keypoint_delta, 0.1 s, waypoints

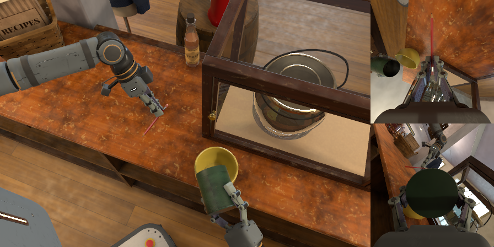R 43 747 174, -51 -23 83, 59 -80 13, 82. L -119 737 420, 39 89 -24, -9 30 95, 6. Camera 878, -5 89 45, 100 5 0

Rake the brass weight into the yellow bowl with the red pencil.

R500500500506492501494507499 L511502504508496492518486488
